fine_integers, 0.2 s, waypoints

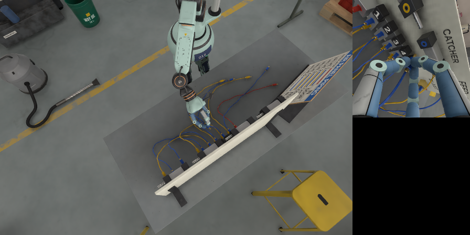R 589 -355 1114, 81 4 -58, 32 -86 40, 5, tips 0 -10 145, 7 3 144, -9 12 146. Base. Camera 835 -601 2083, -35 14 -93, 55 83 -8
58896,-35547,111350,25195,7173,13165,543,0,-994,14469,672,309,14405,-918,1162,14597,0,0,0

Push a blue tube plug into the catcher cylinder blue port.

62451,-36137,110239,25239,6999,12936,0,0,-356,14154,578,210,14362,-400,448,14262,-2,2,0
